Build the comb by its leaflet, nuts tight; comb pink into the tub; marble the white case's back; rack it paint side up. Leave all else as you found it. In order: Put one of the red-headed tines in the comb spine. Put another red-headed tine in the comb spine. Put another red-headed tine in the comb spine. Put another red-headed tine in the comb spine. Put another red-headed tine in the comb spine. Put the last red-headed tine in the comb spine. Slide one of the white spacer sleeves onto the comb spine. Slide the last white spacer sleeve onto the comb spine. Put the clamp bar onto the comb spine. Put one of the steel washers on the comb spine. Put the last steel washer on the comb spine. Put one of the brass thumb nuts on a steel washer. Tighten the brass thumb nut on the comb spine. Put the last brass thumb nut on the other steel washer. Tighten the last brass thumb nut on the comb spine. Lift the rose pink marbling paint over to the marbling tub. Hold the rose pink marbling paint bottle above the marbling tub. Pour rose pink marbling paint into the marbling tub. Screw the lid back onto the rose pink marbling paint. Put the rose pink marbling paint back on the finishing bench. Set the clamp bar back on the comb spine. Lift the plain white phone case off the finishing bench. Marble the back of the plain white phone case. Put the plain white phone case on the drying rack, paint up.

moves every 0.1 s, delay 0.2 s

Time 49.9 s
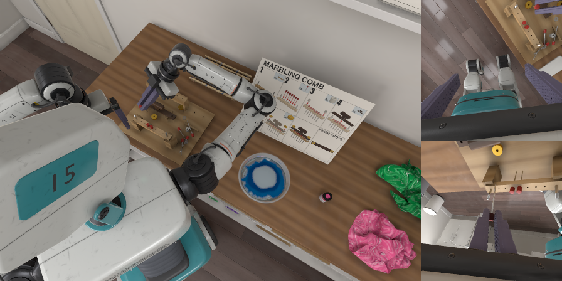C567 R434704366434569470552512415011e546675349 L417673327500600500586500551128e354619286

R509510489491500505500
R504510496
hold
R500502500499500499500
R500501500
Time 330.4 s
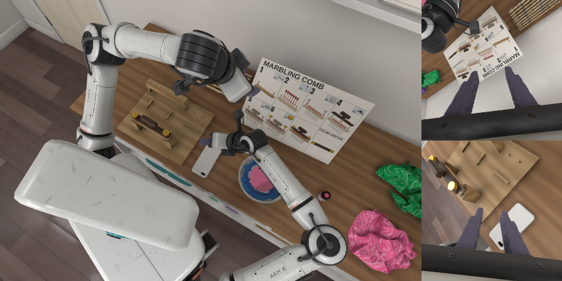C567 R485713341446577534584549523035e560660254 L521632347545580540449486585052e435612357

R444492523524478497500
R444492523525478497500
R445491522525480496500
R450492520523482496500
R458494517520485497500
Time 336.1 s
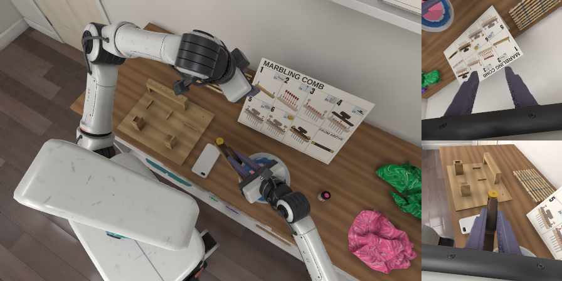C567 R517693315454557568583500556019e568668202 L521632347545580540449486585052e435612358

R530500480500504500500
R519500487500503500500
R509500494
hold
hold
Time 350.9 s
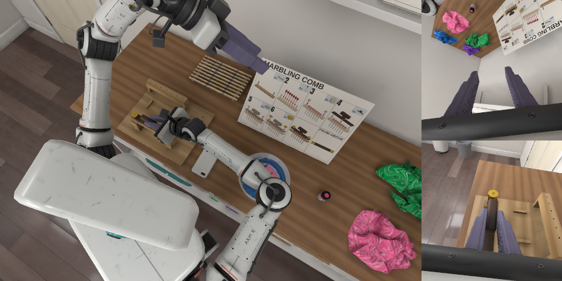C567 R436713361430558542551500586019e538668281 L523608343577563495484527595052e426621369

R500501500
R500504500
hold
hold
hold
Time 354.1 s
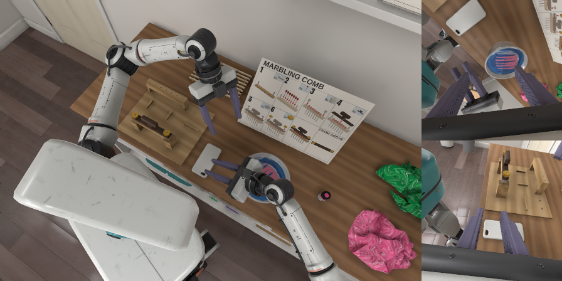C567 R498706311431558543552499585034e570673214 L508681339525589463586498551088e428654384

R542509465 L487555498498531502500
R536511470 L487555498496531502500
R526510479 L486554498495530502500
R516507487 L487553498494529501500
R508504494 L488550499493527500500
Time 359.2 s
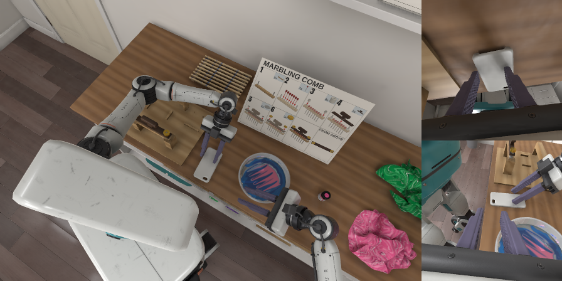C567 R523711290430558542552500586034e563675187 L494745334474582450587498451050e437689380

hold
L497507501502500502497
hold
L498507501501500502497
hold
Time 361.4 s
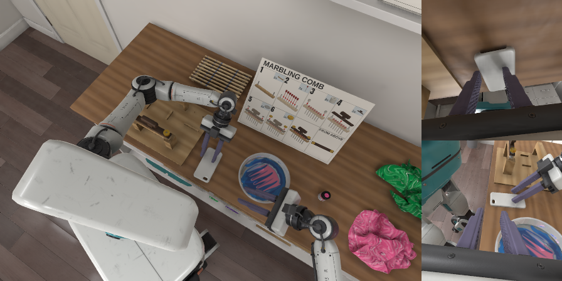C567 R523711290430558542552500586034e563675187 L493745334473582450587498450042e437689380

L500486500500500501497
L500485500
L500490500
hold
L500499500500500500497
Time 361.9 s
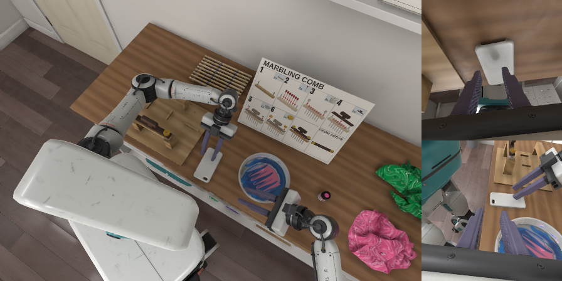C567 R523711290430558542552500586034e563675187 L493740334472582450587500451037e437687380

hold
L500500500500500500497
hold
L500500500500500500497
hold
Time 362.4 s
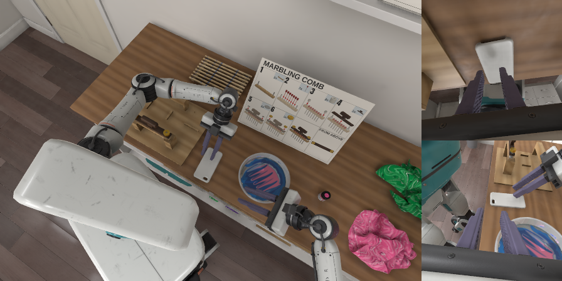C567 R523711290430558542552500586034e563675187 L493739334472582450587500451031e438686380

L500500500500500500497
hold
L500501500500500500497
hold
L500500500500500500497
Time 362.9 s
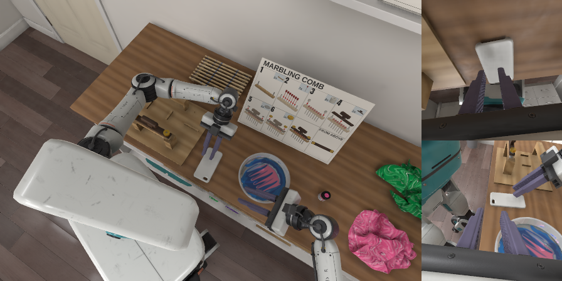C567 R523711290430558542552500586034e563675187 L493739334472582450587500451022e438686380

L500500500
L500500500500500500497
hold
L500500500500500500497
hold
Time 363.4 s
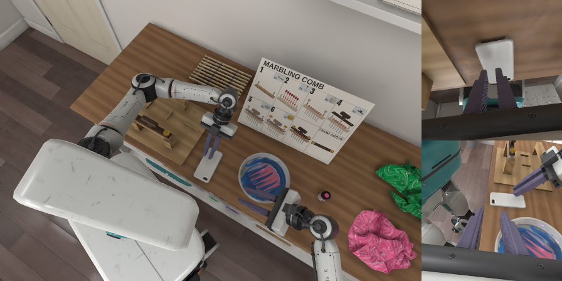C567 R523711290430558542552500586034e563675187 L493739334472582450587500451016e438687380

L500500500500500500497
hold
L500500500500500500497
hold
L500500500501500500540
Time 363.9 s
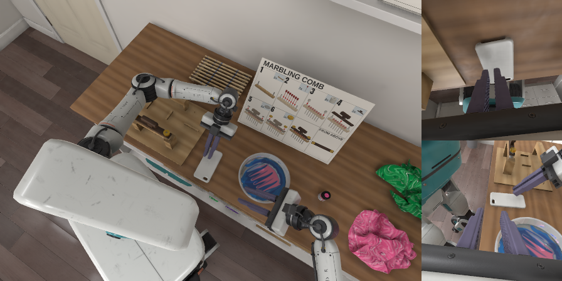C567 R523711290430558542552500586034e563675187 L493739334472582450587500451004e438687380

L501500499503500498540
L501500498507499496540
L501499498512499494540
L502498496517499491540
L503497495520498489540
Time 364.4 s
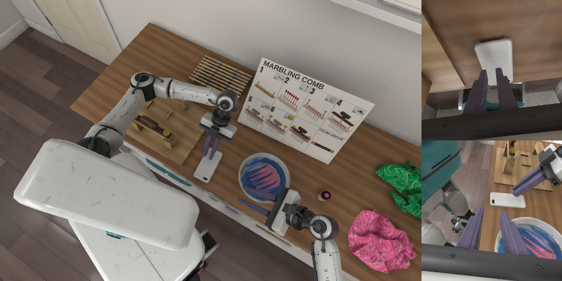C567 R523711290430558542552500586034e563675187 L493739333476587457587500451028e437686381

L504497495521498489531
L504497496519498490500
L503497497516498491500
L502497498511499493500
L501498499506500496500
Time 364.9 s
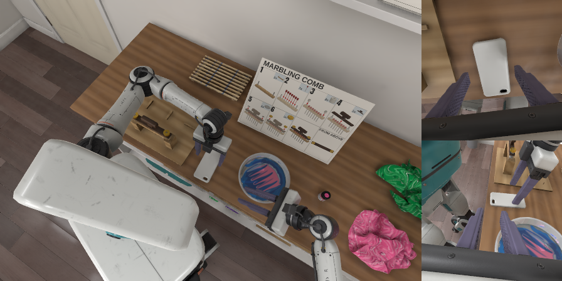C567 R523711290430558542552500586034e563675187 L495737331497600494589500455088e439678381

L500499499503500499500
hold
L500500500
hold
L500501500
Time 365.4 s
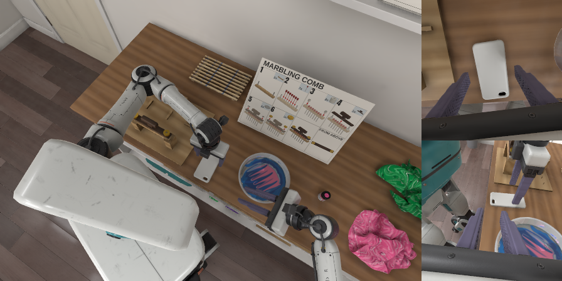C567 R523711290430558542552500586034e563675187 L495737331500600501589500455088e440677381

L500504500
L500509500
L499514500
L499517500e497505501
L500518501499500500500
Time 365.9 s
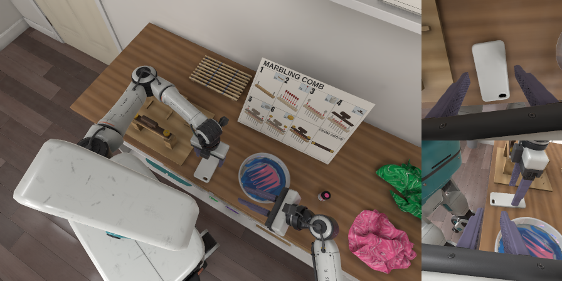C567 R523711290430558542552500586034e563675187 L495740331500600500589500455088e440679381

L500516500
L500513500
L500509500
hold
hold
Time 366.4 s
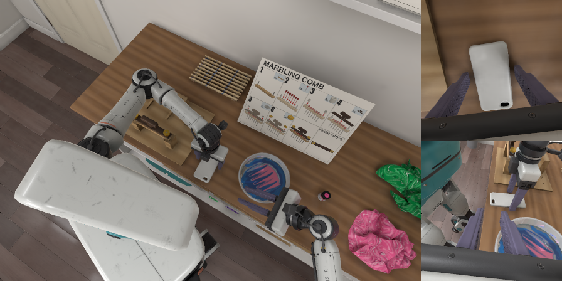C567 R523711290430558542552500586034e563675187 L495748331500600500589500455088e439682381

L500500499500500500497
hold
L500500500
hold
L500500500500500500497
hold
L500500500500500500497
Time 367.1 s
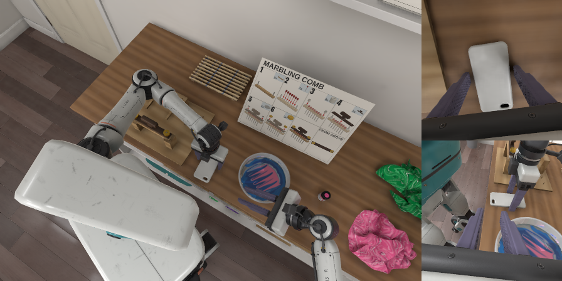C567 R523711290430558542552500586034e563675187 L495748331500600500589500455085e439682381

hold
L500500500500500500497
hold
L500500500500500500497
hold
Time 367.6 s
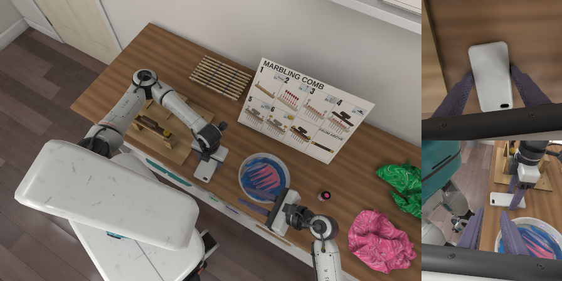C567 R523711290430558542552500586034e563675187 L495748331500600500589500455076e439682381

L500500500500500500497
hold
L500500500500500500497
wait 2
L500497500500500500497
L500494500
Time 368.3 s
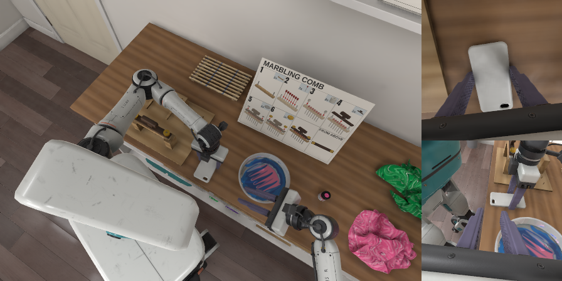C567 R523711290430558542552500586034e563675187 L495748331500600500589500455069e439682381

L500489500
L500485500
L500485500
L500489500
L500494500
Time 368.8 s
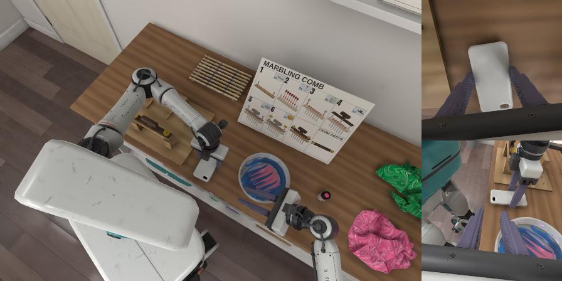C567 R523711290430558542552500586034e563675187 L495743331500600500589500455069e439679381

hold
hold
R500495504504500502540 L502495499497499498500
R501489509508499504540 L505488498494497495500
R503480516515498508540 L509478496488494491500
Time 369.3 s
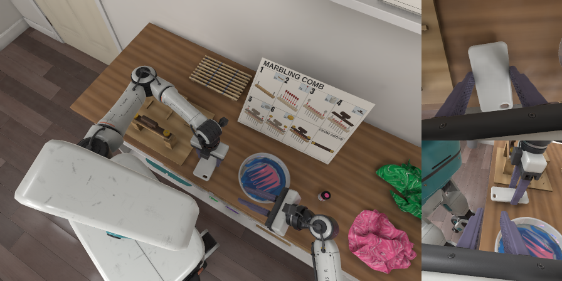C567 R523710290430557543551499586034e563675187 L495741331500600499589499455069e439679381

R504471523522497511540e502508507 L513469494483491488500
R505465527526498512540 L515462493479490486500
R506462529528500513522 L516458493477489485500
R507461529529501514500 L517456493475489486500
R508461528530502513500 L517455493474490487500
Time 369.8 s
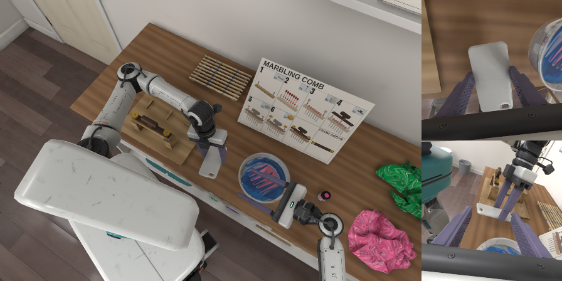C567 R524698300421530554550480584085e564679190 L501727328520595476592474470069e426678385

R507463526528504512500 L517455493474491487500
R507467523525504511500 L516454494473491487500
R506476516518504508500 L516453494472492488500
R504485510511503506500 L516452495472494489500e485510497
R502493504506501503500 L515452495471495490500
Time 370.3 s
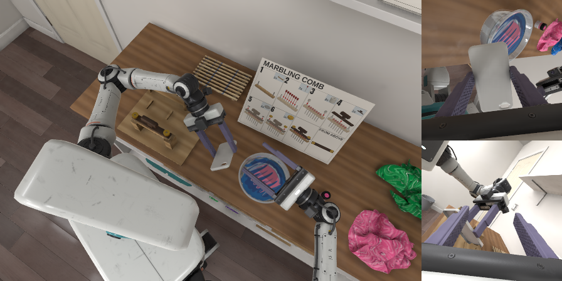C567 R529678314422481560561453564088e564694201 L510702324549566443583445508069e409682385

L514452496471496490500
L513455497473497490500
L511460497476497492500
R500500500 L508471498482498494500
L505481499489500496500
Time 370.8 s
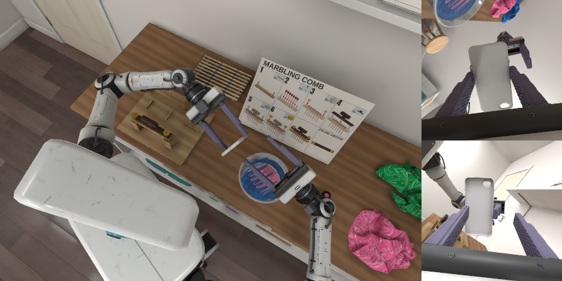C567 R530674317425470559565449557088e563698204 L517676322564519425570444545069e405690383

L503491500494500498500
hold
hold
hold
R498500502
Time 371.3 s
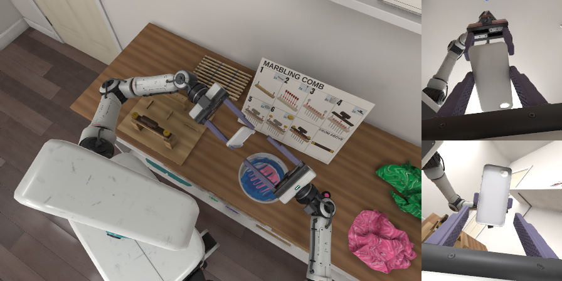C567 R530674317425470559565450557088e563698204 L520667322566500425565450557069e407696381

R495499505
R491498509
R489498511
R488498512499501501500e502499508
R488498511
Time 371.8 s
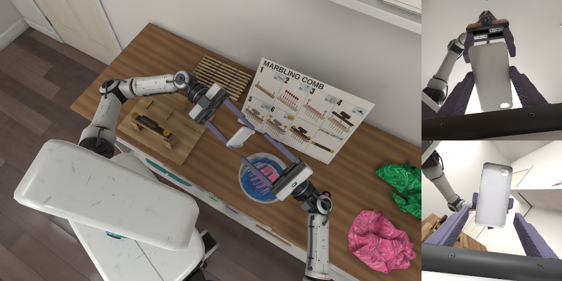C567 R527673320425470559565450557088e563699206 L520667322566500425565450557069e407696381

R491499509
R494499506
hold
hold
R500500500500500500497
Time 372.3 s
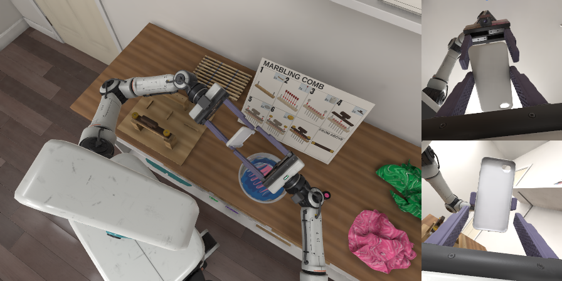C567 R522672325426470560566451557088e563699210 L520667322566500425565450557069e407696381

hold
hold
hold
R500500500500500500497
hold
R500500500500500500497
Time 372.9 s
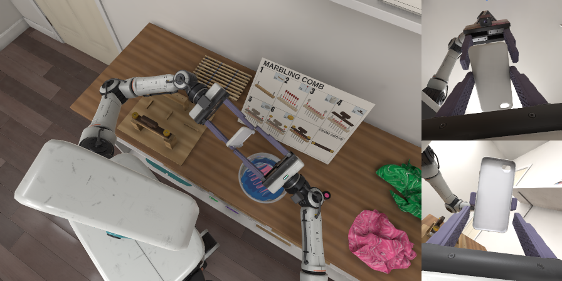C567 R522672325426470560566451557085e563699210 L520667322566500425565450557069e407696381

hold
R500500500500500500497
hold
R500500500500500500497
hold
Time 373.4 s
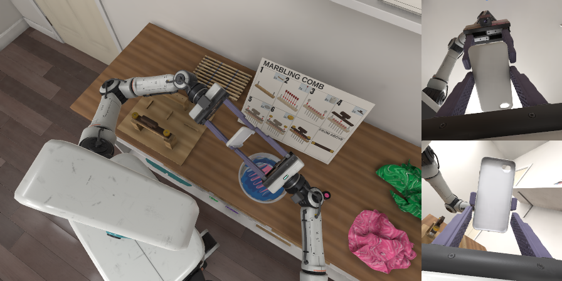C567 R522672325426470560566451557076e563699210 L520667322566500425565450557069e407696381

R500500500500500500497
hold
R500500500500500500497
hold
hold
R500500500500500500497
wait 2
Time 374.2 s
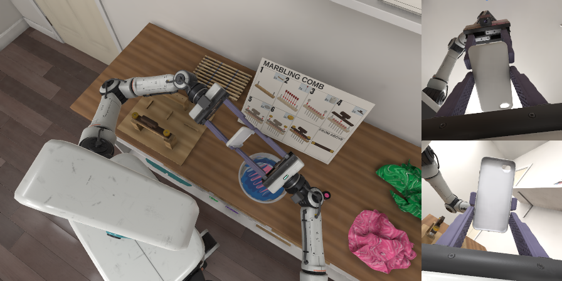C567 R522672325426470560566451557070e563699210 L520667322566500425565450557069e407696381

L500500500500500500519
hold
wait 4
L497500503
L491500510
R500500500 L484500519
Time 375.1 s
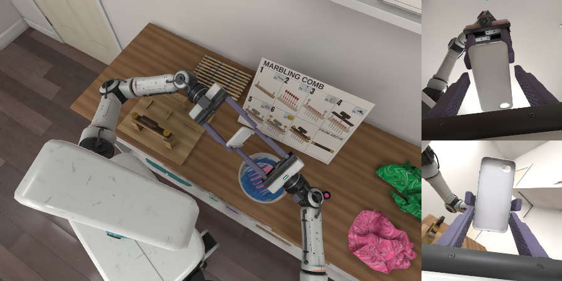C567 R522672325426470560566451557070e563699210 L520667322566500425565450557088e407696381

L477500527
L476500527
L481500521e480493498
L489500513
L495500506
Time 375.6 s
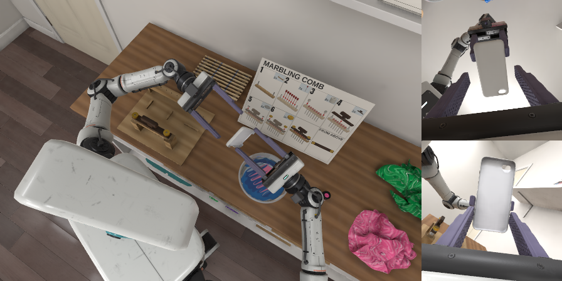C567 R522672325426470560566451557070e563699210 L510666334566500425565450557088e397695380

L499500501
hold
hold
R502503499498500497500
R504507498494499494500
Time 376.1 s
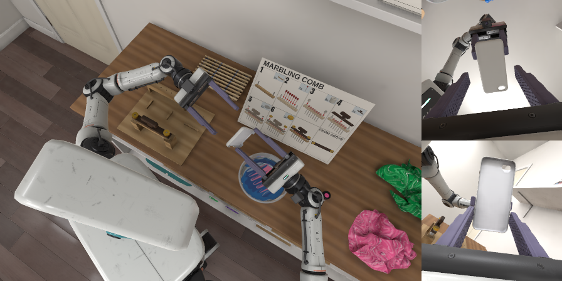C567 R522672325426470560566451557070e563699210 L508666336566500425565450557088e393693380

R507514497489499490500
R510520496484499486500
R514523493481499483500
R516525492480500482500
R516526492479500481500
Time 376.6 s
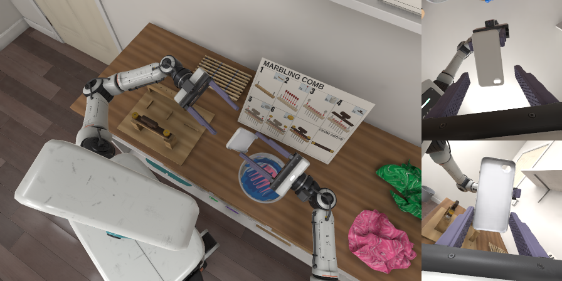C567 R526679323422496562556452567070e566691208 L508666336566500425565450557088e393693380

R517526491479500480500e505466502
R518525491479501480500e504467506
R518525490479501480500e503471509
R518525490480501480500e502474513
R519524490480502480500e501475515
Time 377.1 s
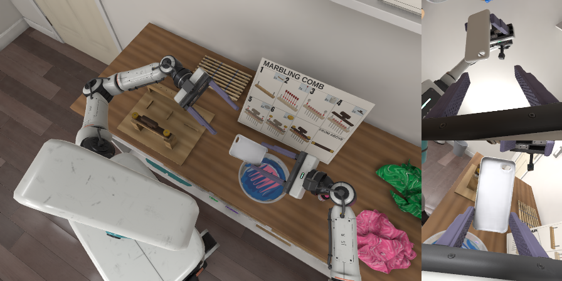C567 R535694318430547554541464584070e569673208 L508666336566500425565450557088e393693380

R519523489480503480500e500475517
R520523488480503479500e498474517
R521522488481503479500
R521521488481503479500
R519519489482503481500
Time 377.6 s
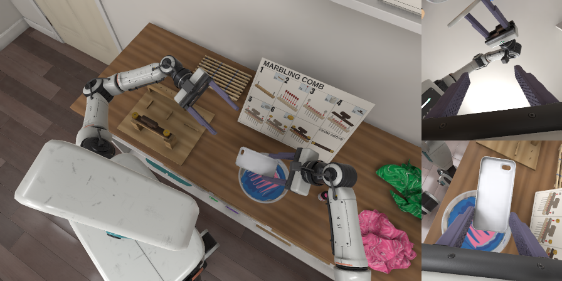C567 R547708311462588528535486593070e569656218 L508667336566500425565450557088e393693380

R517516490485503483500
R513511493489502487500
R508507495493501491500
hold
R500501499499500499500
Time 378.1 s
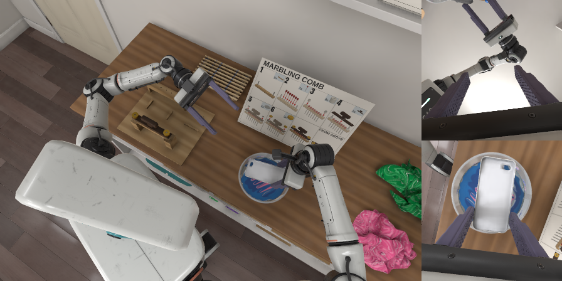C567 R555715307488599506537499593070e567650227 L508666336566500425565450557088e393693380

R500500500
hold
hold
R500503500
R500507499
R501511499
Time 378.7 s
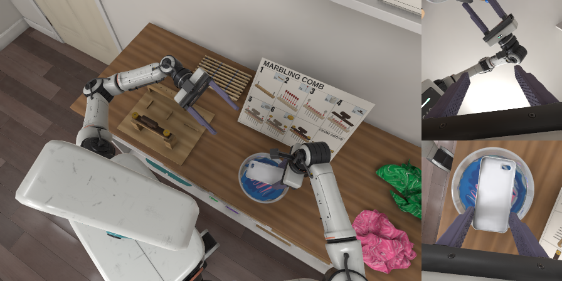C567 R556716307491599504537500593070e567649229 L508666336566500425565450557088e393693380

R501513499500499501500
R500515499
R500514500
R500511500
R500509500
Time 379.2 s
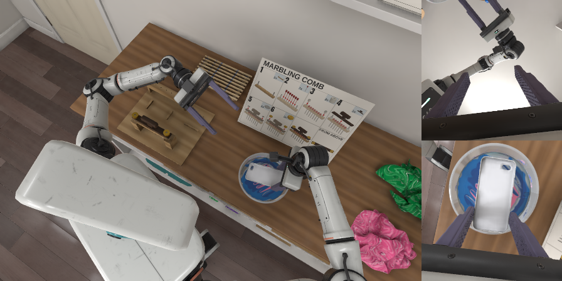C567 R556723306489599504536500593070e568653228 L508666336566500425565450557088e393693380

R500507500500500501500
R500505500
R500505500501500501500
R500505500
R500505500500500501500
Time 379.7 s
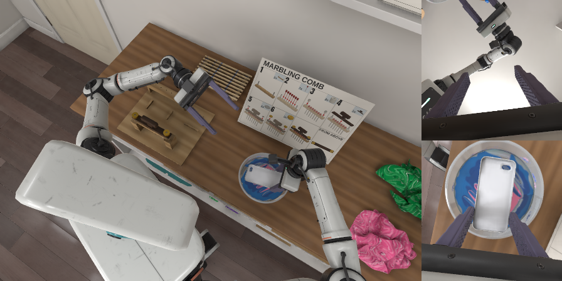C567 R556727306489599504536500593070e568655229 L508666336566500425565450557088e393693380

R500505500500500501500
R500505500501500501500
R500505500501500501500
R500505500500500501500
R500505500500500501500e500499500
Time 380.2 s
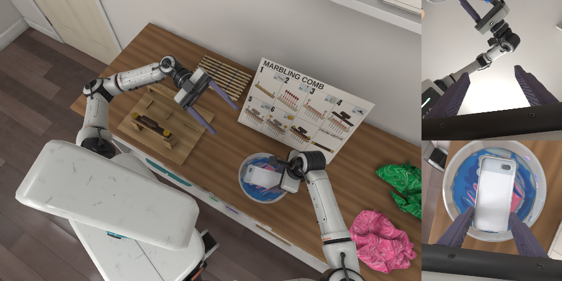C567 R556730306487599505536500593070e568657228 L508666336566500425565450557088e393693380

R500505500500500501500
R500504500501500501500
R500505499501500502500
R501505499
R501505500
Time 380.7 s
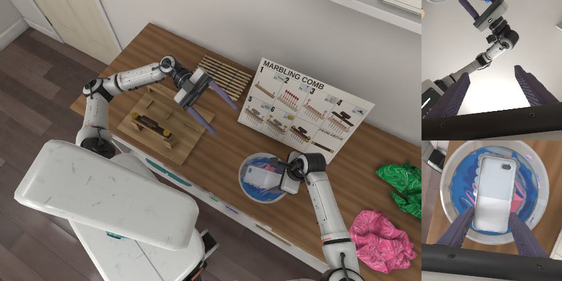C567 R556733306485599506536500593070e569658227 L508666336566500425565450557088e393693380

R500504501500500501500
hold
R500501500
hold
hold
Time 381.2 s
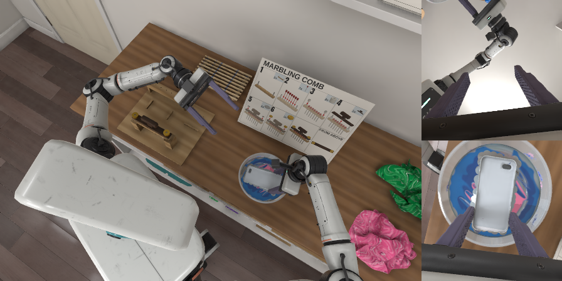C567 R556734306482598506536500593070e569659227 L508666336566500425565450557088e393693380

R500502500
R500503500
R500503500501500501500
hold
hold
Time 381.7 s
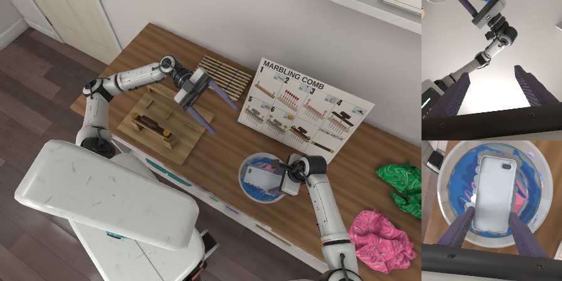C567 R556735306482598507536500593070e569660227 L508666336566500425565450557088e393693380

hold
R500497500499500499500
R500495500
R500494500499500498500
R500493500
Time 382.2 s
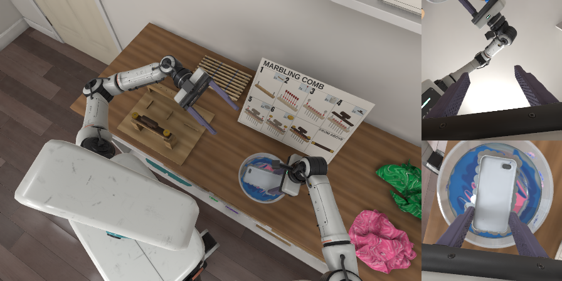C567 R556735306482598507536500593070e569660227 L508666336566500425565450557088e393693380

R500493500500500498500
R500492500500500498500
R500490500499500498500
R499489500
R499489500499500498500
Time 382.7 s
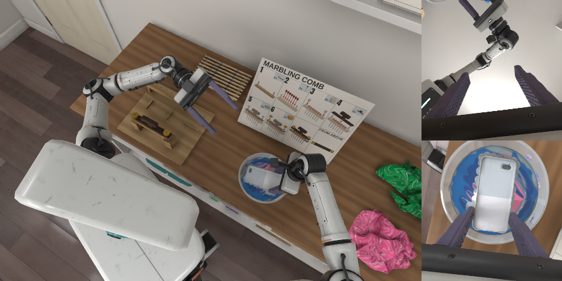C567 R556731306486599506536500593070e569657227 L508666336566500425565450557088e393693380

R500488500499500498500
R500487501499500498500
R500486500499500498500
R500485500499500498500
R499485500499500498500
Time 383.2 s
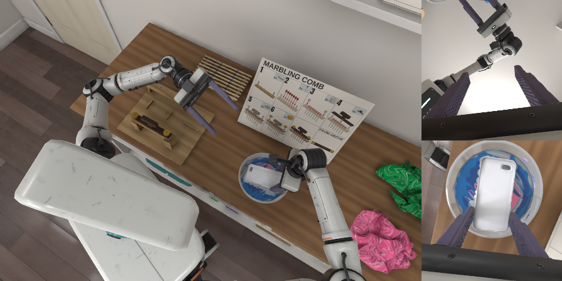C567 R556725306489599504536500593070e568654228 L508666336566500425565450557088e393693380

R499485500499500498500
R500487500
R500492500
R500496501
R500499501500500499500
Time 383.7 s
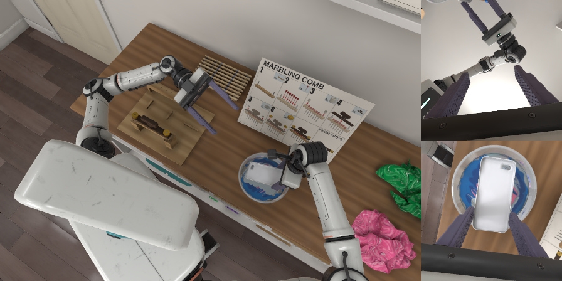C567 R556716306493600503536500593070e567649229 L508666336566500425565450557088e393693380

R500500500
hold
hold
R498497500502502504500
R494494500504504507500 L500500500501500499500
